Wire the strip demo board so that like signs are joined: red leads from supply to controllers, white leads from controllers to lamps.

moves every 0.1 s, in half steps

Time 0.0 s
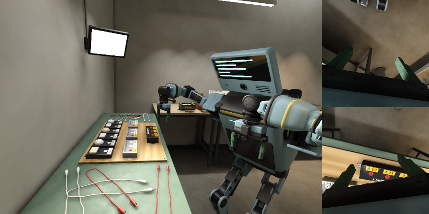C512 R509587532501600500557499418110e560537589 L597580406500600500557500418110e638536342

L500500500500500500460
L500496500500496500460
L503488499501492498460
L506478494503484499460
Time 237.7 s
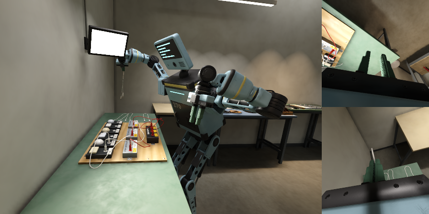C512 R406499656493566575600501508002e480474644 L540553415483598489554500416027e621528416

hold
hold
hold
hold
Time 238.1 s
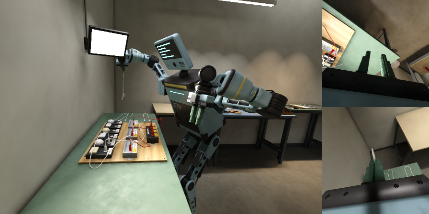C512 R406499656493566575600501508002e480474644 L540553415483598489554500416027e621528416

hold
hold
hold
hold
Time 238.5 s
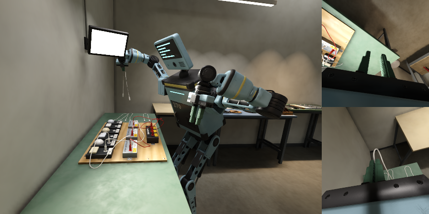C512 R406499656493566575600501508002e480474644 L540553415483598489554500416027e621528416

hold
hold
hold
hold
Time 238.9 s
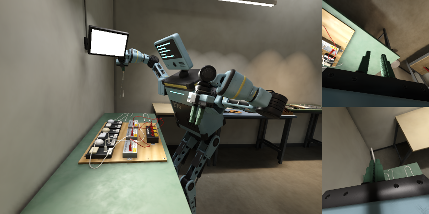C512 R406499656493566575600501508002e480474644 L540553415483598489554500416027e621528416

hold
hold
hold
hold
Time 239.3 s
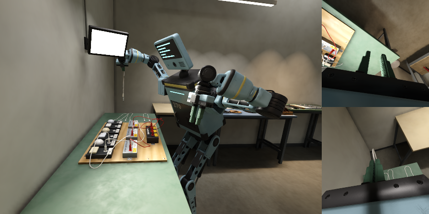C512 R406499656493566575600501508002e480474644 L540553415483598489554500416027e621528416

hold
hold
hold
hold
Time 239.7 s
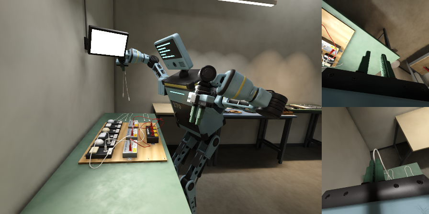C512 R406499656493566575600501508002e480474644 L540553415483598489554500416027e621528416

hold
hold
hold
hold
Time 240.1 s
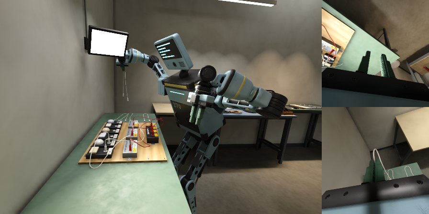C512 R406499656493566575600501508002e480474644 L540553415483598489554500416027e621528416

hold
hold
hold
hold
